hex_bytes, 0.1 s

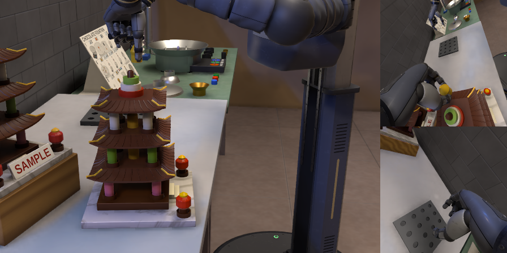R -197 281 1586, 0 100 0, -92 0 -39, 35, tips 16 12 125, 15 81 126, 6 43 74, -10 40 66, -21 39 59. L -117 211 1064, 9 100 4, 33 0 -94, 9, tips 15 -30 125, 15 -63 126, 7 -45 65, -10 -42 57, -21 -41 52. Base. Camera 540, 0 34 94, 100 0 0

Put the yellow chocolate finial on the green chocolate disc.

800800800800800800A318008008008008008008008008008008008008008008007B48A17D7800800800FFF800800800800800800800800800800800800800800800800800800
